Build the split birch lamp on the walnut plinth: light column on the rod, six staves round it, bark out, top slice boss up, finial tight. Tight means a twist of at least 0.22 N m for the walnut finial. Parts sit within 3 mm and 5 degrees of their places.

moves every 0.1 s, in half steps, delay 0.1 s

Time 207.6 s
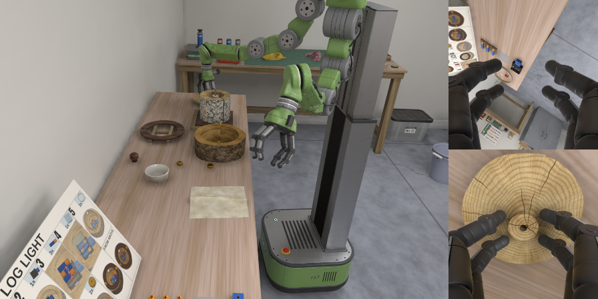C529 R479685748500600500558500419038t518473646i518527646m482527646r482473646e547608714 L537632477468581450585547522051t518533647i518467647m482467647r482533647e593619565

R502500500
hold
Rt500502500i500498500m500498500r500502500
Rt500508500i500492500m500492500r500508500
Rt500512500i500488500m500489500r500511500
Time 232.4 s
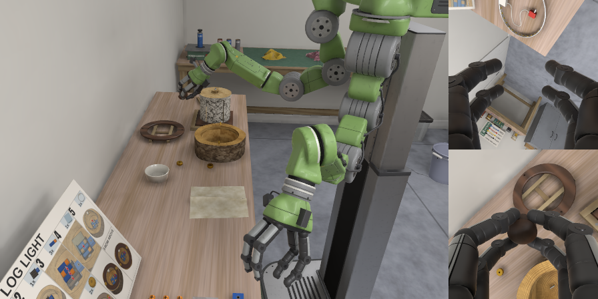C529 R462637620438576519558528576007t521489644i518512644m482511644r482487645e571614588 L527632371469581450585547523051t518533647i518467647m482467647r482533647e582621458

R524496555509498493500
R531496577510498483500
R537498594508498473500
R544498603505496465500
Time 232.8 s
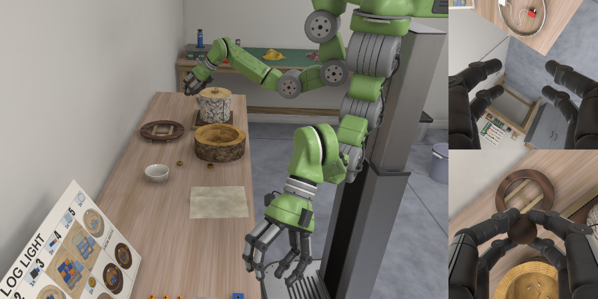C529 R469637636447582523559516579007t521489644i518512644m482511644r482487645e568611592 L528632371468581450585547523051t518533647i518467647m482467647r482533647e583621458

R551498606501494460500
R559496607496492456500
R564496602492490457500
R568496596486490459500
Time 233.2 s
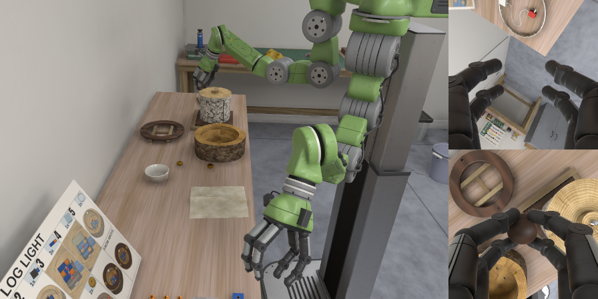C529 R481637658473595518556500583007t521489644i518512644m482511644r482487645e558600605 L527632371468581450585547523051t518533647i518467647m482467647r482533647e583621458

R564498586483490462500
R556496571482492468500
R546496554484494474500
R533502534488496484500
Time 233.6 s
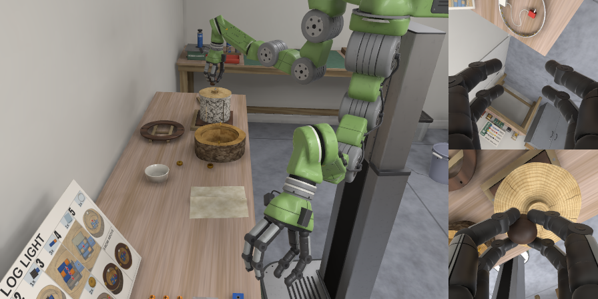C529 R494637674496600504551499586007t521489644i518512644m482511644r482487645e551587619 L528632372468581450585547522051t518533647i518467647m482467647r482533647e583621458

R523506517493498491500
R513504506
R506500501500500498500
hold
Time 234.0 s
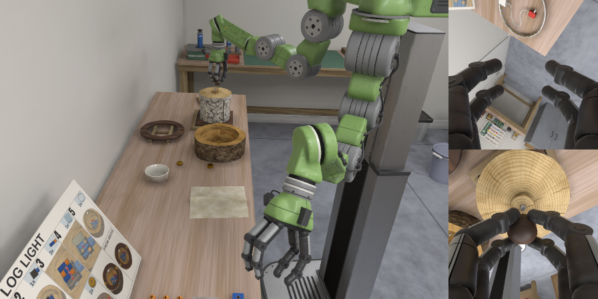C529 R496638676500600500550500587007t521489644i518512644m482511644r482487645e551585622 L528632372468581450585547523051t518533647i518467647m482467647r482533647e583621458

hold
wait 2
R502498498
hold
R502498498
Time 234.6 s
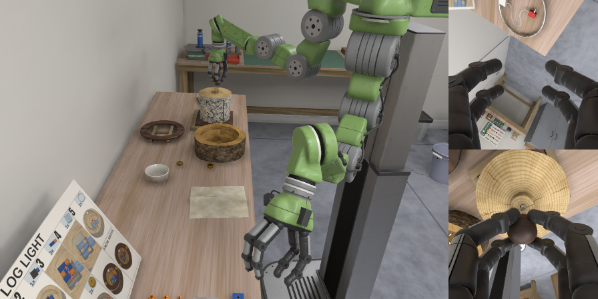C529 R496638676500600500550500587007t521489644i518512644m482511644r482487645e550585622 L528632371468581450585547523051t518533647i518467647m482467647r482533647e583621458

hold
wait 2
R497506505
R491514507
R491516507
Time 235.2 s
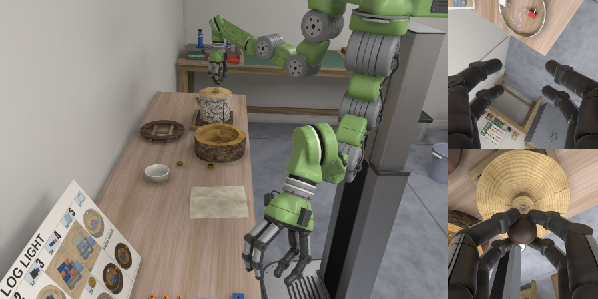C529 R496639677500600500550500587007t521489644i518512644m482511644r482487645e549585623 L528632371468581450585547523051t518533647i518467647m482467647r482533647e583621458

R493512507
R497510505
R500508502
R504506499
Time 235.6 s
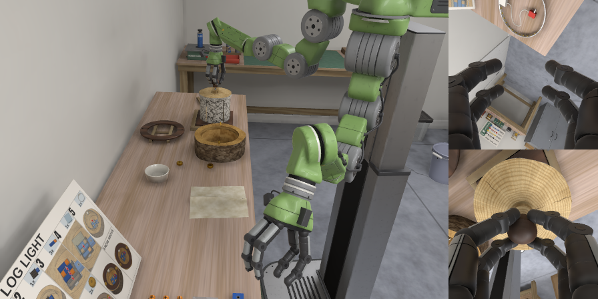C529 R494642678501600500550500587007t521489644i518512644m482511644r482487645e548586624 L528632372468581450585547523051t518533647i518467647m482467647r482533647e583621458

R504506497
R504506497
R502506498
R502504500
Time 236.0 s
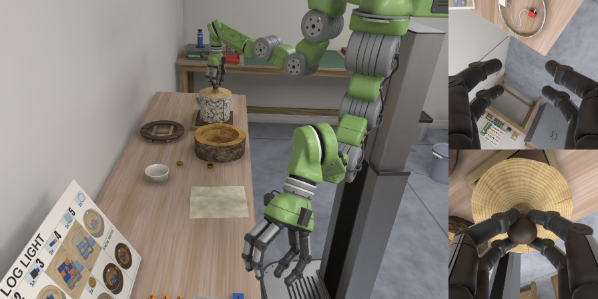C529 R494644678500600500550500587007t521489644i518512644m482511644r482487645e548587624 L528632371468581450585547523051t518533647i518467647m482467647r482533647e583621458

hold
hold
R502500500500542502500
R502500500500584502500
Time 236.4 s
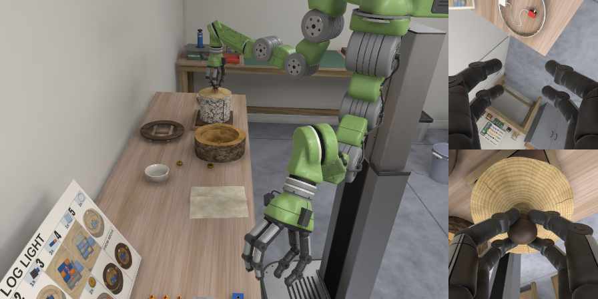C529 R494644678500600500553500585007t521489644i518513645m482511644r482487645e549588624 L528632371468581450585547523051t518533647i518467647m482467647r482533647e583621458

R502500500500602500500
R502500500500604500500
R502500500500604500500
R502500500500604500500
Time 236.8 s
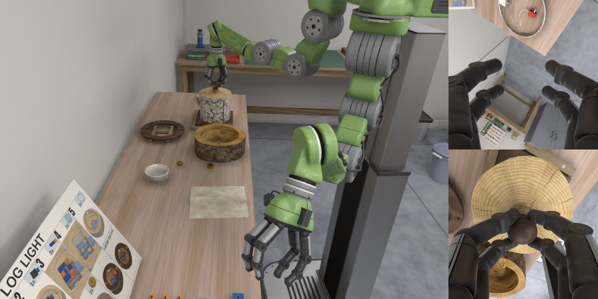C529 R494644678500600500597501526007t521489644i518513645m482511644r482487645e548593624 L528632371468581450585547523051t518533647i518467647m482467647r482533647e583621458

R502500500500604500500
R502500500500604500500m500477488r500525487
R502500500500604500500
R502500500500604500500
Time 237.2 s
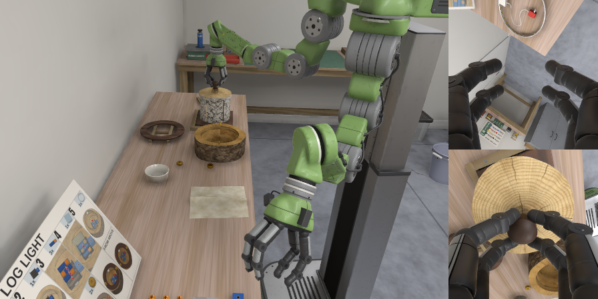C529 R494644677499600500587501451007t521489644i518513645m482511644r482487645e548597624 L528632371468581450585547523051t518533647i518467647m482467647r482533647e583621458

R502500500500604500500
R502500500500604498500
R502500500500604498500
R502500500500604500500
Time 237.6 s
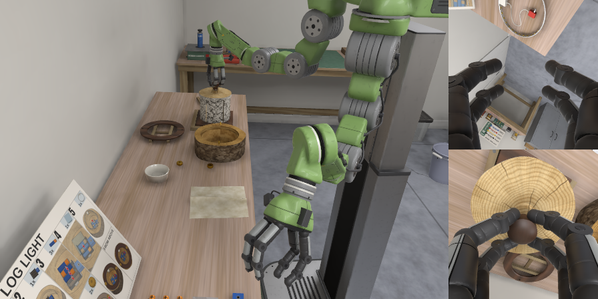C529 R494644677500600500528500404007t521489644i518513645m482511644r482487645e547600625 L528632371468581450585547523051t518533647i518467647m482467647r482533647e583621458

R502500500500604500500
R502500500500604500500
R502500500500602500500
R502500500498602500500
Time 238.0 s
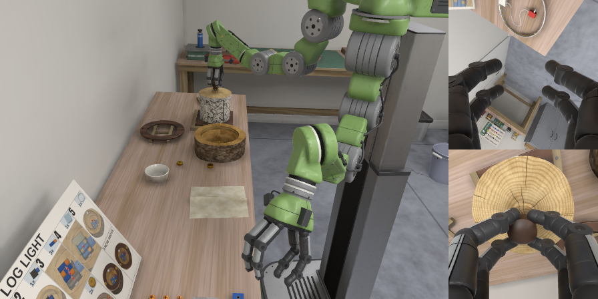C529 R494644677500600501461501408007t521489644i518513645m482511644r482487645e547603625 L528632371468581450585547523051t518533647i518467647m482467647r482533647e583621458

R502500500498604500500
R502500500500604500500
R502500500500604500500
R502500500500604502500
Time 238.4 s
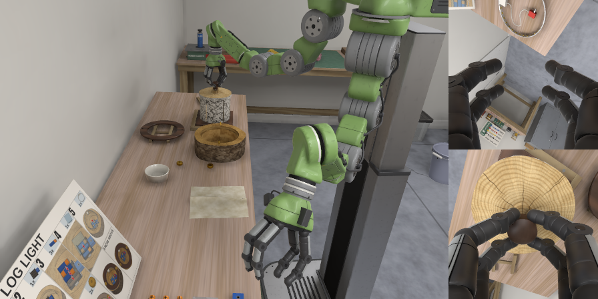C529 R494644678501600500408501461007t521489644i518513645m482511644r482487645e546605626 L528632371468581450585547523051t518533647i518467647m482467647r482533647e583621458

R502500500500602502500e496506501
R502500500500602500500
R502500500498604500500e498496500 Le500502500
R502500500500604502500
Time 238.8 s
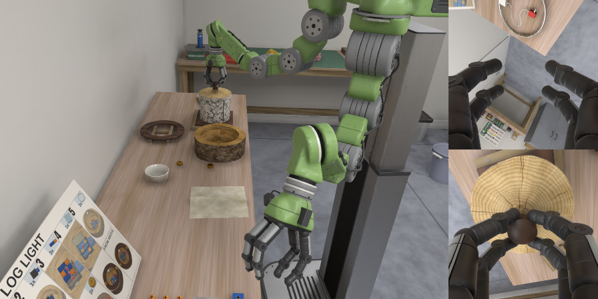C529 R494644678501600500411500545007t521489644i518512645m482511644r482487645e545606627 L528632371468581450585547523051t518533647i518467647m482467647r482533647e583621458

R502500500500604502500
R502500500500596500500
R502500500500560500500
R500500500500522500500
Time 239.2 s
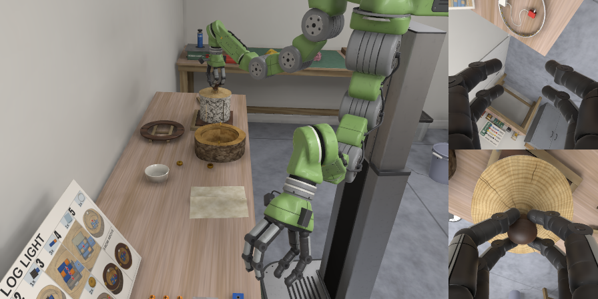C529 R494644678501600500461500592007t521489644i518512645m482511644r482487645e545608627 L528632371468581450585547523051t518533647i518467647m482467647r482533647e583621458

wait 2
Rt499511495i500482492m500483492r500520491
Rt499504499i500494498m500494498r500507498
Rt500499500i500501500m500501500r500499500
Ri500501500m500501500
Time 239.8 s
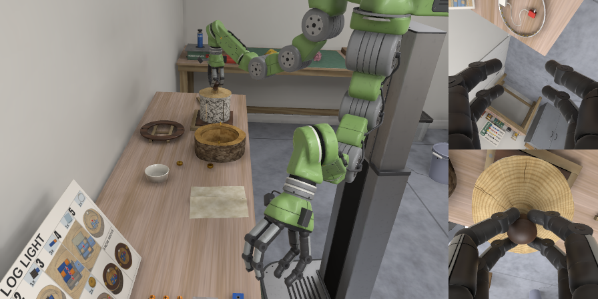C529 R494644678501600500466500594009t521488645i518513645m482512645r482485646e545608627 L528632371468581450585547523051t518533647i518467647m482467647r482533647e582621458

Rt499498500i500502500m500502500r500499500
Rt499498500i500502500m500502500r500499500
Rt499494500i500506500m500507500r500495500
R502500498t498490501i500509501m500511501r500492500
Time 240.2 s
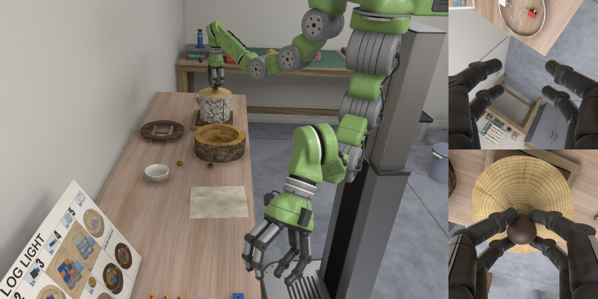C529 R494644678501600500466500594014t521486645i518516645m482514645r482483646e545608627 L528632371468581450585547523051t518533647i518467647m482467647r482533647e582621458

Rt498489501m500511501r500492500
Rt498494501i500504501m500506501r500495501
R504498499500494502500t499499501m500502501r500499501
R504498499500458502500
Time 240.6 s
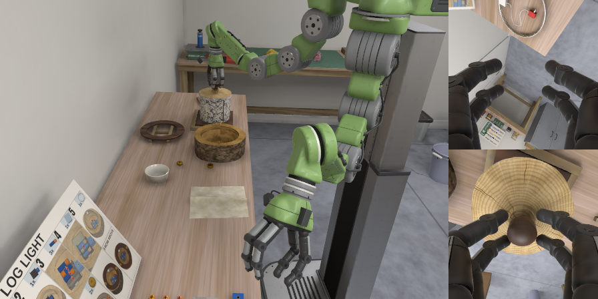C529 R493645678500600500465500594032t519475646i518524646m482525646r482475646e545608627 L528632371468581450585547523051t518533647i518467647m482467647r482533647e583621458

R502498500500418500500
R502498498500400500500m500499500
R502498498500398500500
R502498500500398500500
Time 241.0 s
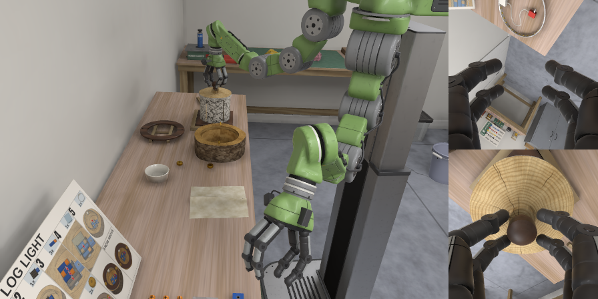C529 R494645678500600500413500550032t519476646i518524646m482524646r482476647e546606626 L528632372468581450585547523051t518533647i518467647m482467647r482533647e583621458

R502496500500396500500
R504496499500396500500
R504498497500396500500
R502498500500396500500
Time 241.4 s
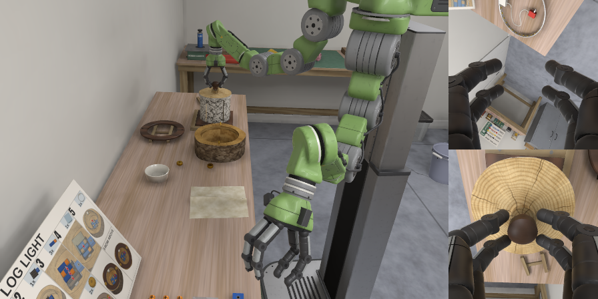C529 R494644678500600500403500475032t519476646i518524646m482524646r482476647e546604626 L528632371468581450585547523051t518533647i518467647m482467647r482533647e583621458

R502498498500398500500
R502498498500398500500
R502498500500396500500
R502498500500396500500
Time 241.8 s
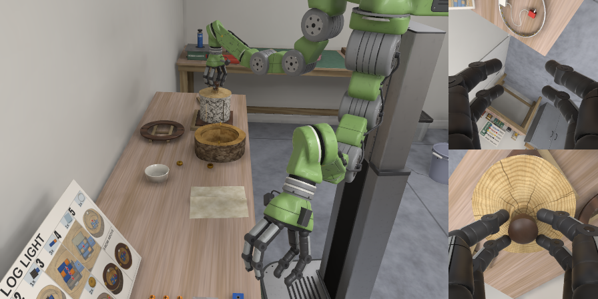C529 R494645678500600500448500415032t519476646i518524646m482524646r482476647e546601625 L528632371468581450585547523051t518533647i518467647m482467647r482533647e583621458

R504498499500396502500
R504498497500398502500
R504498497500398500500
R502496498502398500500
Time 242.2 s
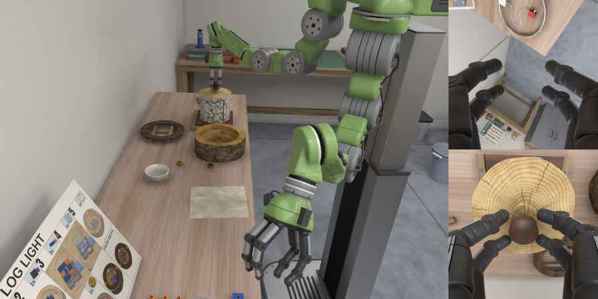C529 R494644678500600500522500403032t519476646i518524646m482524646r482476647e547598625 L528632371468581450585547523051t518533647i518467647m482467647r482533647e583621458

R502498500502396500500
R502498500500396500500
R502498500500396500500
R502498500500398500500e503468495 Le500502500
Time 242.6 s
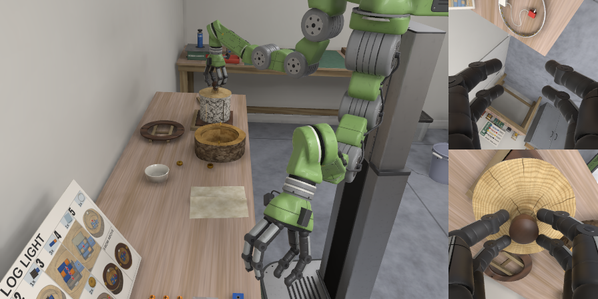C529 R494644678500600500584500446032t519476646i518524646m482524646r482476647e548595624 L528632371468581450585547523051t518533647i518467647m482467647r482533647e583621458

R502498498500398500500
R502496498500396500500
R504500497500396500500
R502498500500396502500
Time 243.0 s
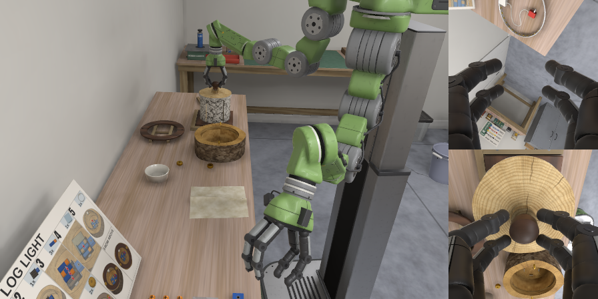C529 R494644678500600500599500511032t519476646i518524646m482524646r482476647e548590624 L528632371468581450585547523051t518533647i518467647m482467647r482533647e583622458

R504498499500396500500
R504498499500398500500e498498500
R502498500500404500500
R502498500500440500500
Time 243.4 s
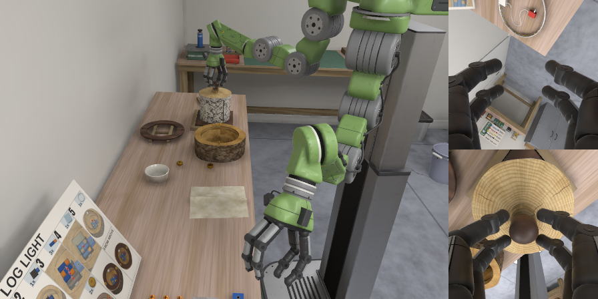C529 R494644678500600500558500582032t519476646i518524646m482524646r482476647e548588623 L528632372468581450585547523051t518533647i518467647m482467647r482533647e582622458

R502496500500478500500
hold
hold
hold
hold
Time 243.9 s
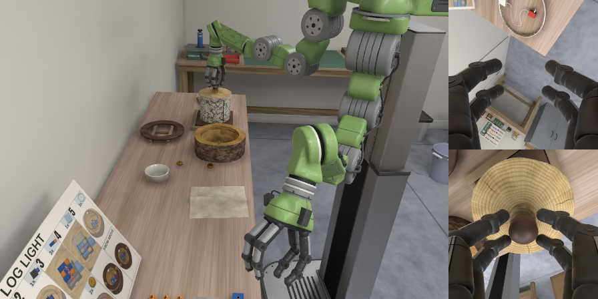C529 R494644678500600500550500587032t519476646i518524646m482524646r482476647e548587623 L528632371468581450585547523051t518533647i518467647m482467647r482533647e582622458

R502498498
hold
hold
R504498499
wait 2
Rt500505500i500495500m500495500r500506500
Rt500510500i500490500m500490500r500511500
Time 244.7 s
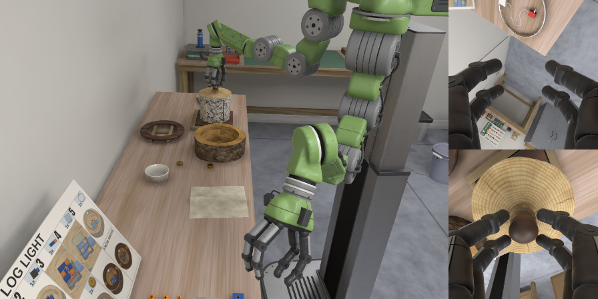C529 R494644677500600500550500587031t519477646i518524646m482524646r482476647e548587623 L528632371468581450585547523051t518533647i518467647m482467647r482533647e582622458

Rt500507498i500490497m500489497r500511497
Rt500501500i500499500m500499500r500502500
Rt500502499i500498499m500498499r500503499
Rt500514495i500481493m500482493r500519492
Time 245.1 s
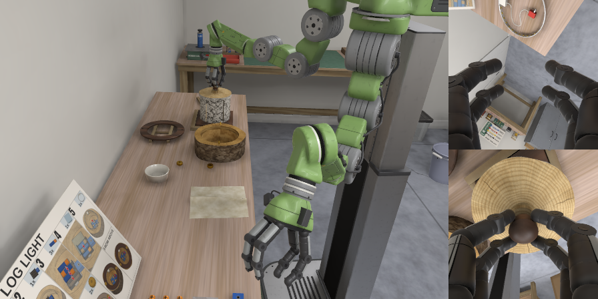C529 R494644677500600500550500587019t519483646i518517646m482517646r482484646e548587623 L528632372468581450585547523051t518533647i518467647m482467647r482533647e582622458

Rt500525488i500466482m500466482r500535481
Rt500529484i500460475m500460475r500540474
R502496500500524502500t499527485m500464477r500536477
R500496500500564502500t499524486i500464478m500468480r500533479
